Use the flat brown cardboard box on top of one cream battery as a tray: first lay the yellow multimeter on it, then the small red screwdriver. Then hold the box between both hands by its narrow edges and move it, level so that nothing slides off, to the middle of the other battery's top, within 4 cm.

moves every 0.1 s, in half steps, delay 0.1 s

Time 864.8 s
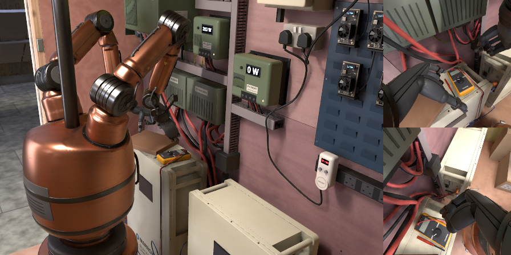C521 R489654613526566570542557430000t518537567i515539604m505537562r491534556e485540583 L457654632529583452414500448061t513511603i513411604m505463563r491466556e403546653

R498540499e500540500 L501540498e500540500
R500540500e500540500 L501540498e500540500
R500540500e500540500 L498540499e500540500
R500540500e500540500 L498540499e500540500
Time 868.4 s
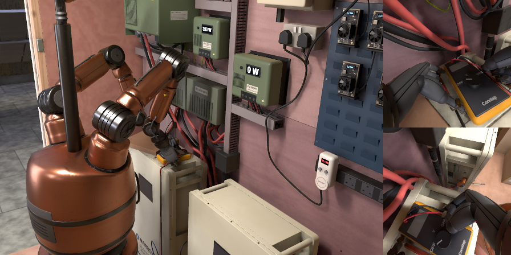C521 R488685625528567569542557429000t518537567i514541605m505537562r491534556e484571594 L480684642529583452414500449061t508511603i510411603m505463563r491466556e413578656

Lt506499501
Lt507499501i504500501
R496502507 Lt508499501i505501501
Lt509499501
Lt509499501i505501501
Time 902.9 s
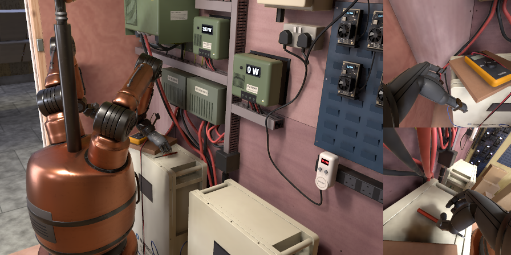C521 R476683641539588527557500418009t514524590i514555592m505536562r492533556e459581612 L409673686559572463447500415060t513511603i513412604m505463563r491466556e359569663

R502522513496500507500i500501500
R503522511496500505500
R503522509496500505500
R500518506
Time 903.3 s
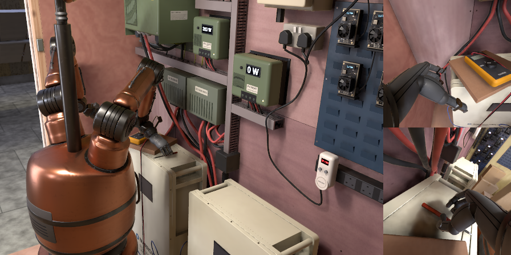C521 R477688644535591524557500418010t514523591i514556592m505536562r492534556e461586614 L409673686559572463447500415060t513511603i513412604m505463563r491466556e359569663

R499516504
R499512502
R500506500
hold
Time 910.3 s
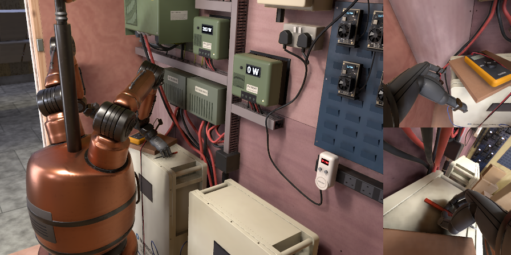C521 R476690644535591524557500418000t515528589i516546591m506536556r492535550e461588614 L409673686559572463447500415060t513511603i513412604m505463563r491466556e359569663

R500488500
R502478499t501504499i501496498m500501499r500500499
R502464499t501502500i500497499
R499458502500498500500r499500500
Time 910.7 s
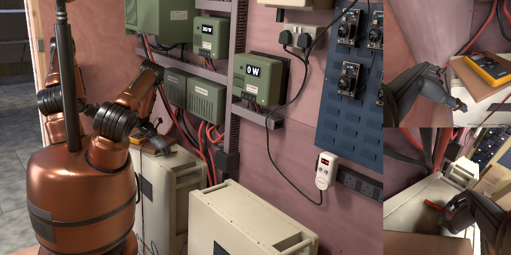C521 R477686644535591524557500418000t515529590i516546591m506537556r492535549e461584613 L409673686559572463447500415060t513511603i513412604m505463563r491466556e359569663

R496460513500492500500m500500501r500500501
R491470524500486500500t501503499
R484482539500478500500
R480492552501472498500
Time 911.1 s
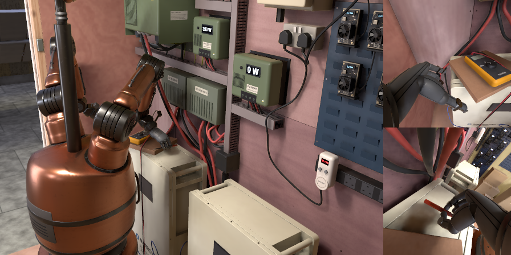C521 R475679648533591527564500423000t516528590i516546592m506537556r492535550e460580612 L409673686559572463447500415060t513511603i513412604m505463563r491466556e359569663

R476498560501468498500
R476500560502468501500
R478500552502472501500
R482504540502478499500
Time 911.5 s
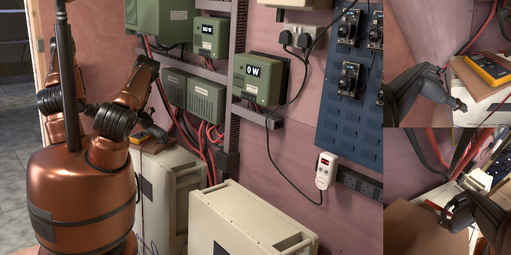C521 R469679662525590535581500441000t516529590i516546592m506537556r492535550e455582614 L409673686559572463447500415060t513511603i513412604m505463563r491466556e359569663

R486510527501486498500
R493514515500494500500
R496516505
R498514501502498501500
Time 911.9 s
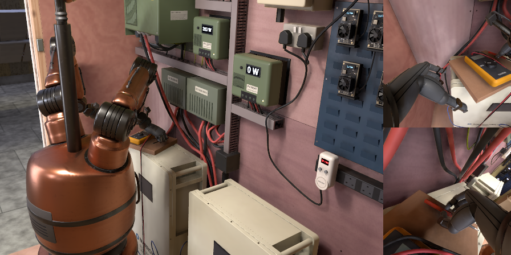C521 R467681666523590537585500447000t516529590i516546592m506537556r492535550e453586615 L409673686559572463447500415060t513511603i513412604m505463563r491466556e359569663

R498510501
R498508499500500500500
hold
hold
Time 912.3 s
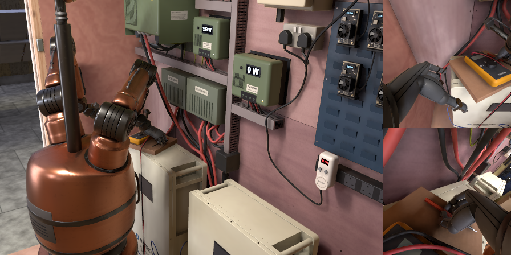C521 R467684667523590537585500447000t516528590i516546592m506537556r492535550e453587616 L409673686559572463447500415060t513511603i513412604m505463563r491466556e359569663

Rt500504499i501497498
Rt499503499
hold
Ri500497499
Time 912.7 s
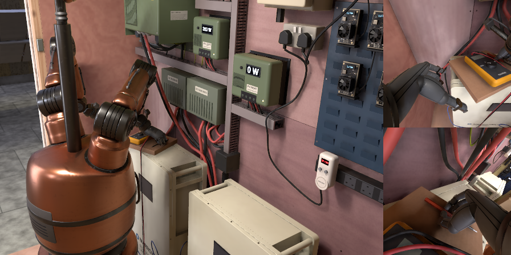C521 R467684667523590537585500447000t516529590i516546591m506537556r492535550e453587616 L409673686559572463447500415060t513511603i513412604m505463563r491466556e359569663

Rt500503499
hold
hold
Rt500504499i501496498
Rm500500499r500500499
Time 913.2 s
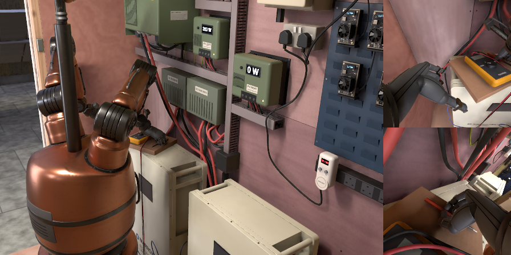C521 R467684666523590537585500447000t516529590i516546592m506537556r492535550e453587616 L409673686559572463447500415060t513511603i513412604m505463563r491466556e359569663

hold
Rt500504498
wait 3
Rt500503499i500497499
Rm500500501r500500501
hold
Rt500504499i501496498
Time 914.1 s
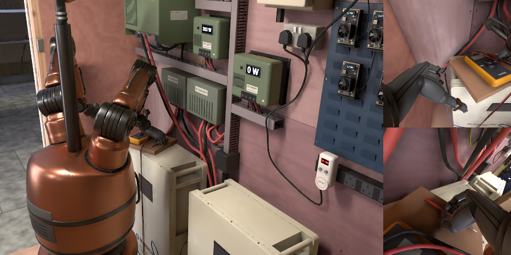C521 R467683666523590537585500447000t516529590i516546592m506537556r492535550e453587616 L409673686559572463447500415060t513511603i513412604m505463563r491466556e359569663

Rt500504498m500500499r500501499
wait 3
Rt500503499i500497499
Rm500500501r500499501
hold
Rt500504499i501496498
Rt500504498m500500499r500500499
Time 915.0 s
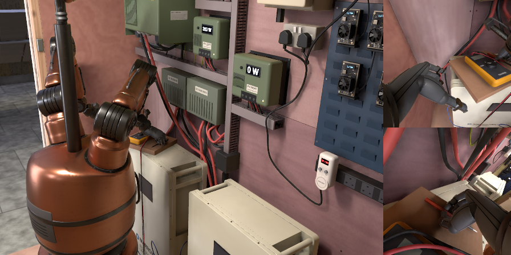C521 R467683666523590537585500447000t516529590i516546592m506537556r492535550e453587616 L409673686559572463447500415060t513511603i513412604m505463563r491466556e359569663

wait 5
Rr500501500
hold
hold
hold
Rt500503499i500497499
Rm500500501r500499501
hold
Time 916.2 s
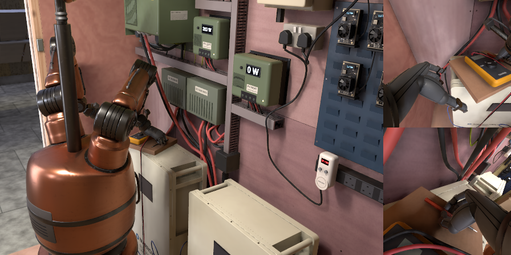C521 R467684666523590537585500447000t516529590i516546592m506537555r492536549e453587616 L409673686559572463447500415060t513511603i513412604m505463563r491466556e359569663

Rt500504499i501496498
Rt500504498
Rm500500499r500501499
hold
hold
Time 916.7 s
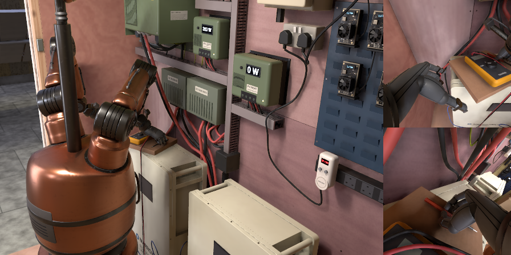C521 R467684666523590537585500447000t516529590i516546592m506537555r492536549e453587616 L409673686559572463447500415060t513511603i513412604m505463563r491466556e359569663

Rt500503499i500497499
Rm500500501r500499501
hold
Rt501504498i501496498
hold
Rm500500499r500501499
Rt500504499
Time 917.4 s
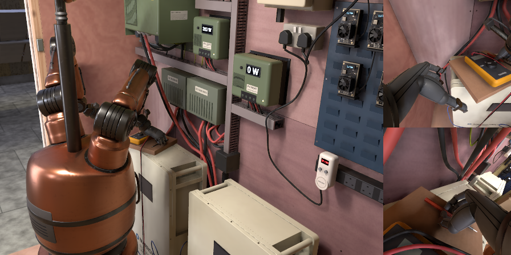C521 R467684666523590537585500447000t516529590i516545592m506537555r492535549e453587616 L409673686559572463447500415060t513511603i513412604m505463563r491466556e359569663

Rt499503499i500497499
Rm500500501r500499501
hold
Rt501504498i501496498
Rm500500499r500500499
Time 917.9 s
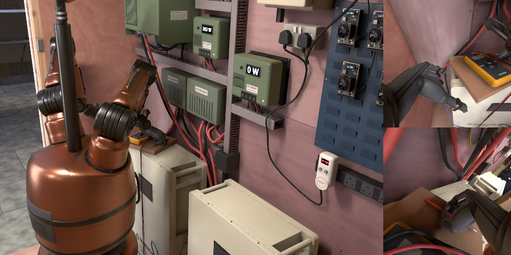C521 R467683667523590537585500447000t515529590i516546592m506537556r492535550e453587616 L409673686559572463447500415060t513511603i513412604m505463563r491466556e359569663

hold
Rt500503499
Ri500497499m500500501r500500501
hold
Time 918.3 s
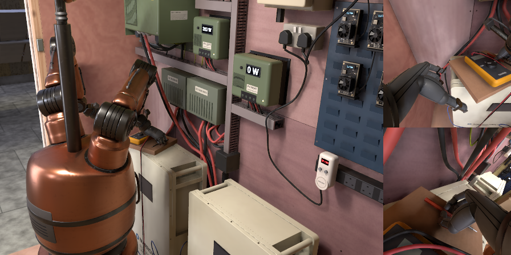C521 R467684666523590537585500447000t516529590i516545592m506537555r492535549e453587616 L409673686559572463447500415060t513511603i513412604m505463563r491466556e359569663

hold
Rt500504498i501497498
Ri501496498r500500499
Rt500505498m500500499
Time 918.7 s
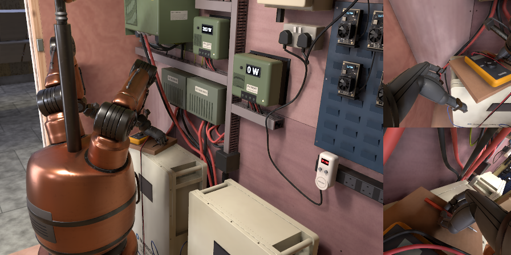C521 R467684666523590537585500447000t516529590i516545592m506537556r492535550e453587616 L409673686559572463447500415060t513511603i513412604m505463563r491466556e359569663

Rt500503499i500497499
Rm499500500
Rm500500501r500500501
Rt500504498
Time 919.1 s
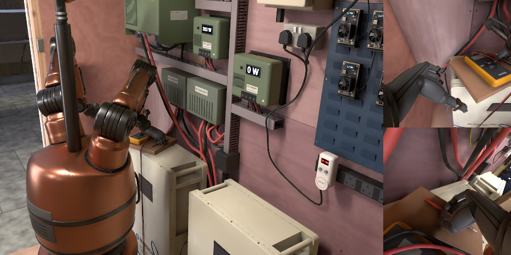C521 R467684666523590537585500447000t516529590i516545592m505537555r492535549e453587616 L409673686559572463447500415060t513511603i513412604m505463563r491466556e359569663

Ri501496498
Rt500505498m500500499r500501499
hold
Rt500504499
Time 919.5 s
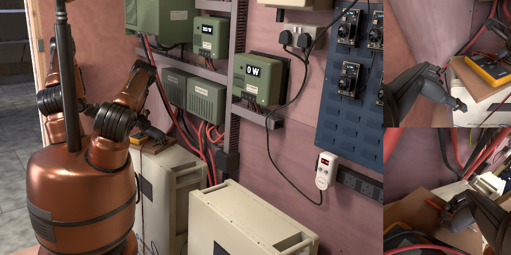C521 R467684666523590537585500447000t516529590i516545592m506537555r492536549e453587616 L409673686559572463447500415060t513511603i513412604m505463563r491466556e359569663

Rt500503499i500497499m500500501r500500501
hold
Rt500504498i500496498
Rm500500499r500500499
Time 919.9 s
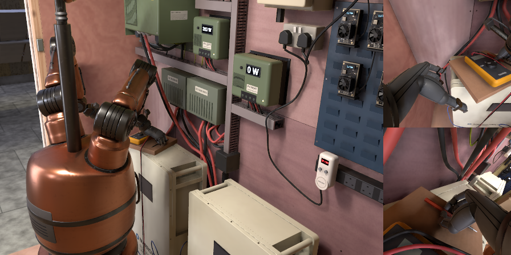C521 R467683666523590537585500447000t516529590i516545592m506537556r492536550e453587616 L409673686559572463447500415060t513511603i513412604m505463563r491466556e359569663

hold
hold
hold
Rm500500501r500500501
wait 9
Rt500503499i501497499
Rt500501500i500499500
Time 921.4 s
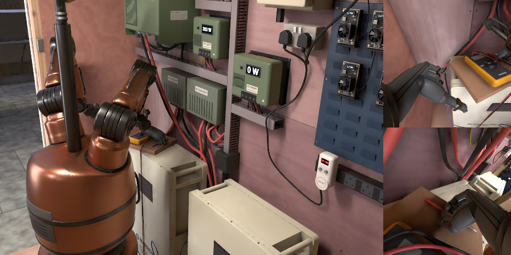C521 R467684666523590537585500447000t516529590i516545592m506537556r492536550e453587616 L409673686559572463447500415060t513511603i513412604m505463563r491466556e359569663

Rt500498500i500502500
Rt500496500i499504500
Rt500494500i499509500m500500501r500500501
Rt499492501i499511500m500500503r500499503
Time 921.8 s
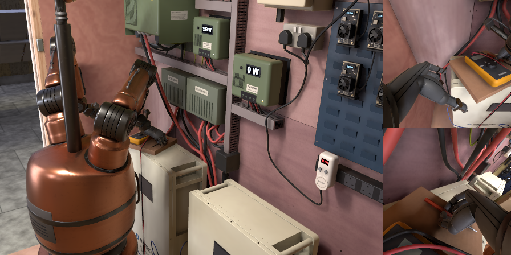C521 R467684666523590537585500447003t516526590i515548591m506537556r492536550e453587616 L409673686559572463447500415060t513511603i513412604m505463563r491466556e359569663

R500500500t498493501i498510500m500500505r500499504
Rt498494500i499507500r500499504
R500498500t498497500m499500504r500499503
R500492500t499501500i500499500 L503502503499500498500
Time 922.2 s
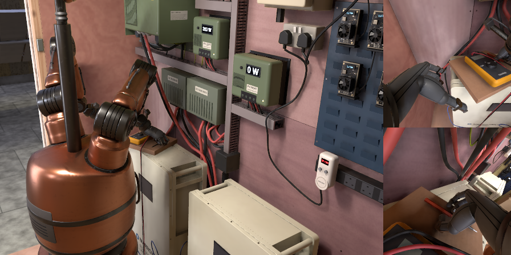C521 R467683666523590537585500447016t515519590i514559591m506537561r492534554e453587616 L409673686559572463447500415060t513511603i513412604m505463563r491466556e359569663

R501484498t500506499i501494499m500500499r500500499 L509506505
R506474494t500507498i501493498m500500497r500500497 L516510509499500498500
R513470483499500502500t500500501i500500501m501500500r500500499 L522512511499500498500
R525474472499500504500t500499501i500500501m500500502r500500502 L526512512497500495500
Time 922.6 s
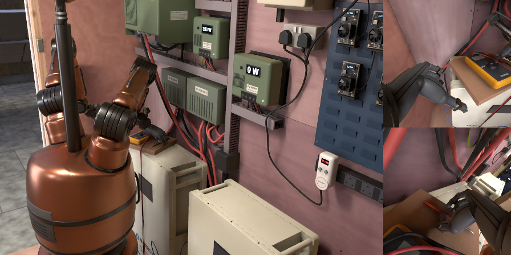C521 R468679665522590537585500448009t514524589i515554590m505537560r492534553e455582614 L412675688560571462447500415060t513511603i513412604m505463563r491466556e361572665

R532478462500500506500t500497501i500501501 L525514514497500495500
R536482459500500506500t500500499i500498500 L523514513497500495500
R534484462500500506500t501501500i500501500 L522512511
R526490470i500501500 L516508509499498498500
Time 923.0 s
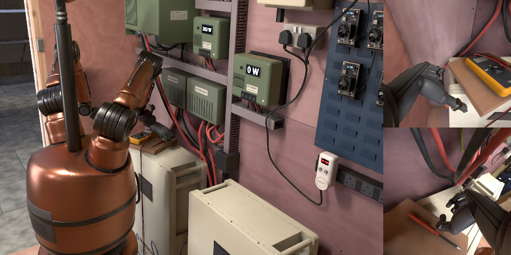C521 R475675657519591537585504448011t514522590i515555591m505537562r492534556e462574608 L417678691562568461447500415060t513511603i513412604m505463563r491466556e363577667

R517494480499502502500t500501500 L511504505
R507496492
L500500500
hold
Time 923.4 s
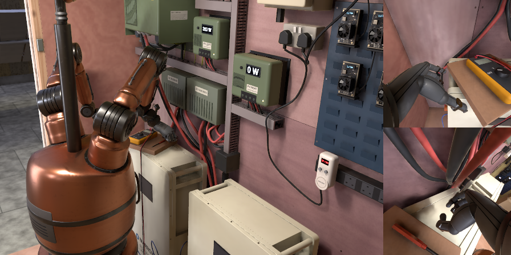C521 R478674654518591537585505447010t514523590i515556591m505537562r492534556e464572606 L419679692563567461448500415060t513511603i513412604m505463563r491466556e364578668

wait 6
Rt504502502i499504502m500500501
Rt523513502i499518507m499501515r500499507
Rt537528495i501540505m498528540r498507529
Rt535542483i505553492m498573534r495544544
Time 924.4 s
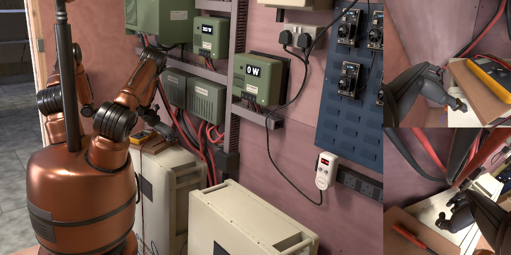C521 R478674654518591537585505447011t537535593i513576599m504540583r492533567e464572607 L419679692563567461448500415060t513511603i513412604m505463563r491466556e364578668

Rt516548472i508543484m499587505r492578524
Rt497539474i507523485m500563482r494577496
Rt490522485i504507494m501519489r500539488
R501498498500500500500t494509492i500497503m501502498r502511492
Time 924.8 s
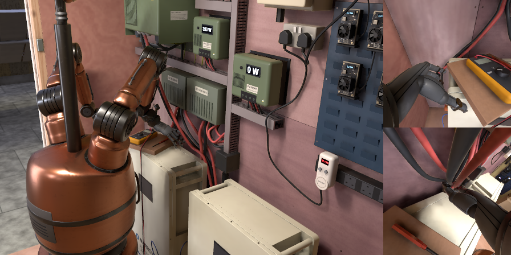C521 R477674654517591537585505448031t558577568i521618584m503624590r484612591e464572607 L419679692563567461448500415060t513511603i513412604m505463563r491466556e363578668

Rt492500501i495477517m500481511r502493505
Rt487487506i492451524m499439510r502460512
Rt478476507i495433515m501422484r504427493
Rt471466499i498448505m502439463r505432462
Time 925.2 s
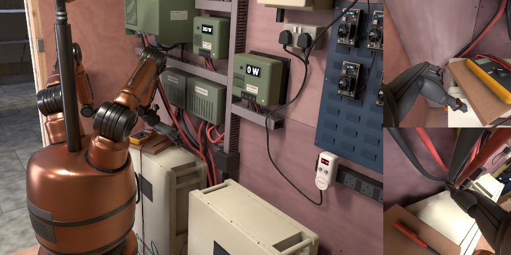C521 R477674654517591537585505448000t547572573i515585605m502580604r486587600e464572606 L419679692563567461448500415060t513511603i513412604m505463563r491466556e364578668

R500500500t477471495i500472498 L500500500
Rt484481495i500491498
Rt493492497i500495498m500498494r500499493
Ri500497499m500499495r500500496
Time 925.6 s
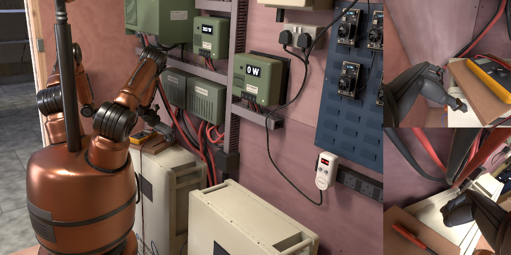C521 R477674654517591537585505447000t521539570i514544606m505537567r492533559e464572606 L419679692563567461448500415060t513511603i513412604m505463563r491466556e364578668

Rt497498498i500498499r500501497
Ri500498500m500500498
Ri500499500
hold
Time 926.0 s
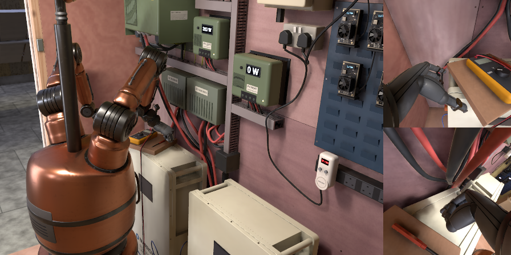C521 R477674654517591537585505447000t518537567i514540605m505536562r492534556e464572606 L419679692563567461448500415060t513511603i513412604m505463563r491466556e364578668

hold
hold
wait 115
R498504499 L501502498
R496510501 L503504497
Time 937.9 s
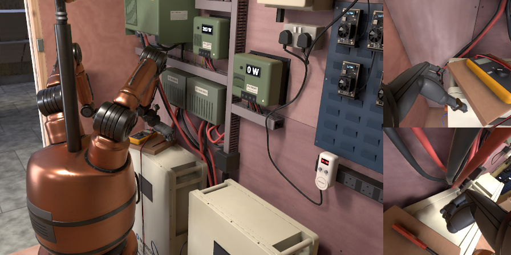C521 R477675654517591537585505447000t517537567i514540605m505536562r492534556e464572607 L419679692563567461448500415060t513511603i513412604m505463563r491466556e364578668

R493516502 L506510495
R491522503 L508514494
R488526505 L508516494
R486528504 L509514492
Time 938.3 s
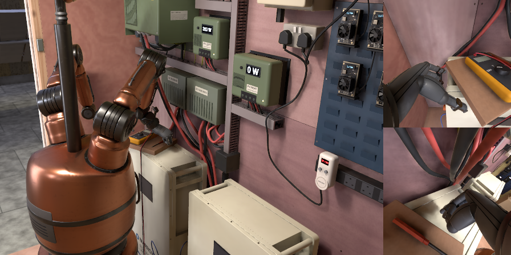C521 R475680655517591537585505447000t517537567i514540605m505536562r492534556e463576609 L420682690563567461448500415060t513511603i513412604m505463563r491466556e364581669

R487526502 L509514492
R487524502 L509514492
R488516507 L511510491
R485510508 L513506491
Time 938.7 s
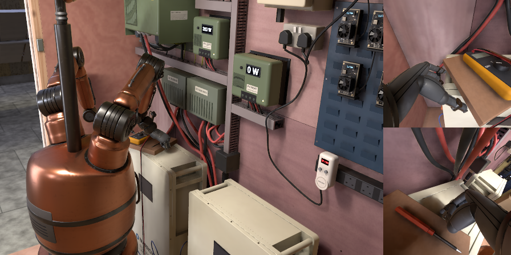C521 R472684656517591537585505447000t517537567i514540605m505536562r492534556e461580612 L423685689563567461448500415060t513511603i513412604m505463563r491466556e365583670

R485504508 L516502490
R485502508 L516502490
R487502509 L516502490
R485502508 L519502487
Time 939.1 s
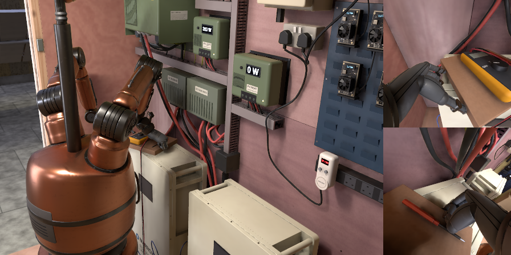C521 R470685657518591537585505447000t517537567i514545606m505536562r492534556e459582613 L424685688563567461448500415062t510512602i511412604m505463563r491466556e366583670

R485502508 L519504487t504498501i502499500
R487504509i501495499 L519504485t506498501
Ri501492498 Lt507497501i504499500
Ri502490497 Lt508497501i505499500
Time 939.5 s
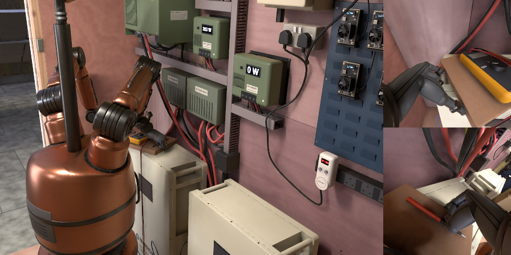C521 R469685658519591537584504447000t517537567i513550607m505536562r492534556e458583613 L425685687563568462448500415062t507512602i509411603m505463563r491466556e367583670

Ri502488497 Lt510497502i506499501
Ri502486496 L518504489t511497502i507499501
Ri502484495 Lt511496502
Ri502482495 Lt512496501i507500501
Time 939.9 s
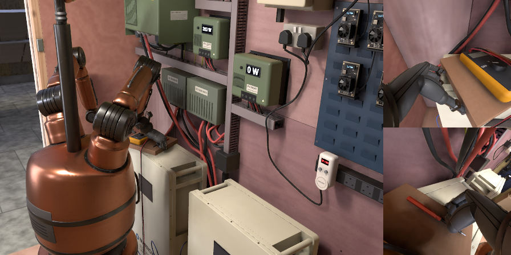C521 R469685658519591537584504447000t517537567i513551607m505536562r492534556e458583613 L425685687563568462448500414062t509511603i511411603m505463563r491466556e367583670

Ri502481494
R491504503i503480494 Lt512496501
Ri504479493 L518500489t512496502i506501501
Ri504479493 L518498489t513496501
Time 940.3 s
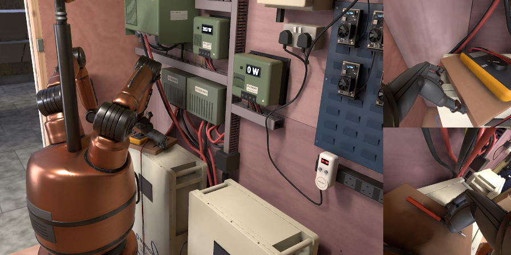C521 R470685658519591536584504446000t517537567i513548607m505536562r492534556e458582613 L425685687563568462448500415062t510511603i512410603m505463563r491466556e367583670

R488500507 L518496489t513495501
R486496506i504479492 L518492489499502498500t514495501
R486490506i504478491 L518484489i506502501
R485484508 L518478489497502497500
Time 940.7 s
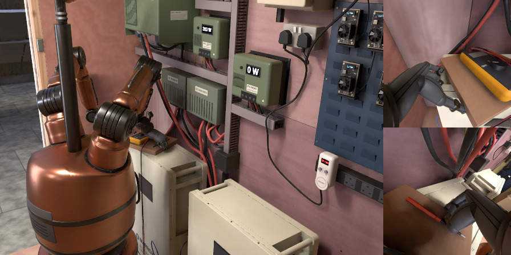C521 R470684658519591536584504446000t517537567i513549607m505536562r492534556e458582613 L425684687562568461448499415062t510511603i513410603m505463563r491466556e367582670

R485478508i505474490 L516476490496500499500t512495501
R485476508i505472489 L513476491496500499500i506503502
R485480508i505471488 L516482490t508495501
R485484508i506472488 L516486490498502499500t509496501i505504502
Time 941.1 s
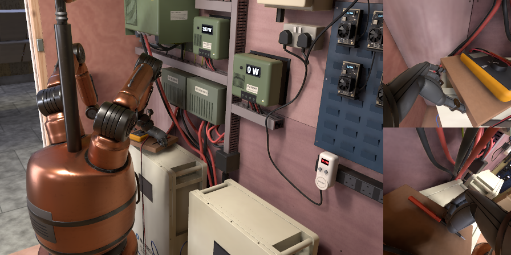C521 R470681658519591536584504446000t517537567i513548607m505536562r492534556e459579612 L425680687562568460448497415061t509510603i513409603m505463563r491466556e367578668

Ri506472487 Lt509497500
L516494488499502498500t509497500i505505502
Ri506471486 Lt508497501i505506503
Lt509497501
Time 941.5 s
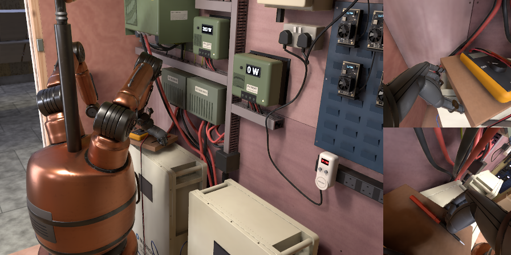C521 R470680657519591536584504446000t517537567i513546606m505536562r492534556e459579611 L425679687562568460448496414061t506509602i512409603m505463563r491466556e367577668

Li506507503
Ri506471485
Ri506471485 Li507508503
Li507509504
